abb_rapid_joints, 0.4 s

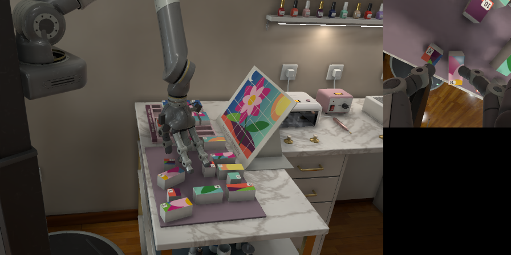R joints 8 55 -45 127 68 42 -29, 328 -302 105, 1 0 -100, -10 -99 0, 42, tips 0 -34 176, 30 123 159, 0 31 178, -30 116 164. Torso joints 869. Base. Camera -403 -1050 717, 66 61 -44, 70 -71 6
MoveAbsJ [7.5,54.6,-44.8,127.0,68.4,42.0,-28.9], vmax, fine, tool0;
g_MoveTo 42.2;
Set_thumb [0.0,-34.2,175.8];
Set_index [30.3,122.6,159.0];
Set_middle [0.0,31.2,178.2];
Set_ring [-30.3,116.4,164.1];
Set_torso [868.8];
Set_base [0.0,0.0,0.0];

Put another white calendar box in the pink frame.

MoveAbsJ [13.3,56.3,-43.7,126.7,71.1,41.0,-38.3], vmax, fine, tool0;
g_MoveTo 42.6;
Set_thumb [0.0,-34.2,176.4];
Set_index [30.3,125.1,156.5];
Set_middle [0.0,31.7,178.3];
Set_ring [-30.3,120.9,159.8];
Set_torso [867.5];
